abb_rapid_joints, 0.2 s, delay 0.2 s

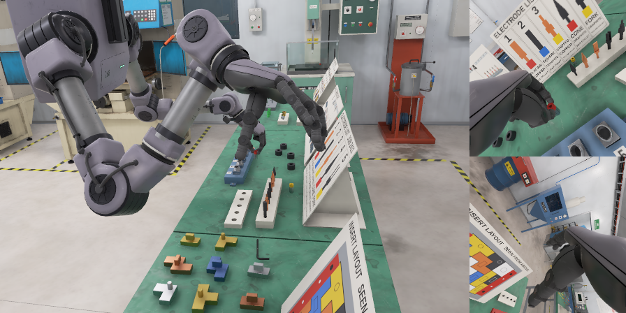R joints 25 32 122 -6 -104 -1, 483 -506 468, 2 -57 -82, 96 -23 19, 96, tips 15 -12 123, 26 105 124, 5 106 125, -16 106 122, -40 102 103. L joints -5 31 102 36 -58 -10, 457 405 110, 0 1 -100, -97 25 0, 4, tips 15 -37 124, 22 -61 126, 5 -51 124, -12 -41 57, -27 -39 53. Torso joints 638. Base. Camera 444 -1020 666, -5 93 -38, 100 3 -6
T_ROB_R: MoveAbsJ [25.2,32.1,122.0,-6.5,-103.8,-1.4], vmax, fine, tool0;
T_ROB_R: g_MoveTo 96.0;
T_ROB_R: Set_thumb [15.0,-12.0,123.1];
T_ROB_R: Set_index [25.9,105.4,124.4];
T_ROB_R: Set_middle [5.0,106.2,125.3];
T_ROB_R: Set_ring [-16.1,106.2,121.7];
T_ROB_R: Set_little [-39.7,102.0,103.2];
T_ROB_L: MoveAbsJ [-5.4,30.6,101.6,36.0,-58.1,-10.4], vmax, fine, tool0;
T_ROB_L: g_MoveTo 4.5;
T_ROB_L: Set_thumb [14.9,-36.6,123.7];
T_ROB_L: Set_index [21.7,-61.1,125.9];
T_ROB_L: Set_middle [5.0,-51.1,124.0];
T_ROB_L: Set_ring [-11.6,-41.4,57.0];
T_ROB_L: Set_little [-27.5,-38.9,52.6];
Set_torso [637.9];
Set_base [0.0,0.0,0.0];

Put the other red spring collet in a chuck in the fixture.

T_ROB_R: MoveAbsJ [25.2,32.0,121.9,-6.7,-103.8,-1.6], vmax, fine, tool0;
T_ROB_L: MoveAbsJ [-20.3,42.6,109.3,40.7,-47.5,-2.4], vmax, fine, tool0;
T_ROB_L: g_MoveTo 0.0;
T_ROB_L: Set_thumb [16.9,-48.6,119.7];
T_ROB_L: Set_index [20.7,-49.1,121.9];
T_ROB_L: Set_middle [5.0,-49.2,122.6];
T_ROB_L: Set_ring [-11.6,-42.6,55.6];
T_ROB_L: Set_little [-27.5,-40.2,51.0];
